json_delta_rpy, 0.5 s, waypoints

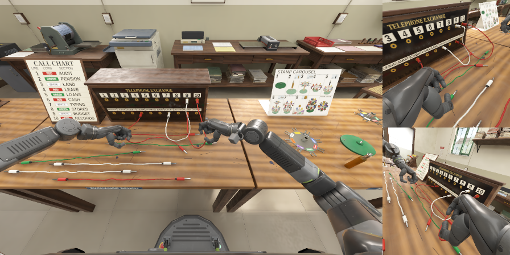R 447 -52 154, 2 53 -85, 76 54 36, 7, tips 18 31 106, 18 63 108, 7 44 74, -10 40 66, -21 39 59. L 449 311 103, -19 -47 -86, -93 37 0, 7, tips 18 -31 106, 18 -63 108, 7 -44 74, -10 -40 66, -22 -39 60. Base. Head 0 46. Camera 83 0 610, 68 0 -73, 0 -100 0

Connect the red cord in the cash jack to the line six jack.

{"right": {"position": {"x": -0.1, "y": 0.0, "z": 0.0}, "rotation": {"roll": -0.1, "pitch": 0.0, "yaw": 0.0}, "grip": 0.08, "thumb": {"thumb_x": 0.1, "thumb_y": -0.3, "thumb_z": 0.1}, "index": {"index_x": 0.1, "index_y": 0.1, "index_z": -0.2}, "middle": {"middle_x": 0.0, "middle_y": 0.1, "middle_z": 0.2}, "ring": {"ring_x": 0.0, "ring_y": 0.0, "ring_z": 0.1}, "little": {"little_x": 0.4, "little_y": 0.0, "little_z": -0.6}}, "left": {"position": {"x": 0.1, "y": 0.1, "z": -0.1}, "rotation": {"roll": -0.1, "pitch": 0.0, "yaw": 0.0}, "thumb": {"thumb_x": 0.0, "thumb_y": 0.5, "thumb_z": 0.2}, "index": {"index_x": 0.0, "index_y": 0.2, "index_z": 0.0}, "middle": {"middle_x": -0.8, "middle_y": -0.3, "middle_z": 0.4}, "ring": {"ring_x": -0.1, "ring_y": -0.2, "ring_z": -0.6}, "little": {"little_x": 0.1, "little_y": 0.0, "little_z": -0.1}}, "base": {"forward": -0.1, "left": -117.4, "turn_left": 0.1}}
